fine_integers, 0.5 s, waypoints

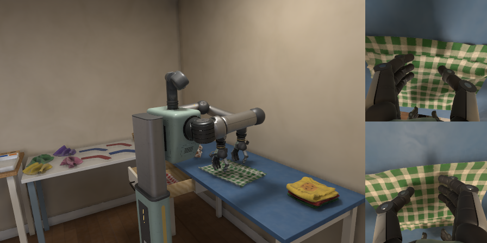R 423 1 899, 3 3 -100, 0 100 3, 51, tips 0 -35 145, 23 33 147, 0 34 147, -23 34 147. L 629 14 900, -3 4 -100, 1 -100 -4, 51, tips 0 35 145, 23 -33 147, 0 -33 147, -23 -34 147. Base. Camera -669 -1098 1559, 57 80 -21, 81 -59 -5
42294,137,89912,32,31122,516,5052,0,-3459,14477,2303,3347,14682,0,3363,14697,-2303,3375,14673,62932,1420,90018,-31052,-131,474,5076,0,3499,14456,2303,-3335,14686,0,-3347,14669,-2303,-3366,14662,0,0,0

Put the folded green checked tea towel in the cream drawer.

41802,540,85838,26,31127,513,4995,0,-3421,14474,2303,3380,14673,0,3395,14688,-2303,3381,14666,62731,1342,85982,-31050,-130,478,5077,0,3461,14453,2303,-3302,14684,0,-3314,14666,-2303,-3333,14659,-17,-1,2
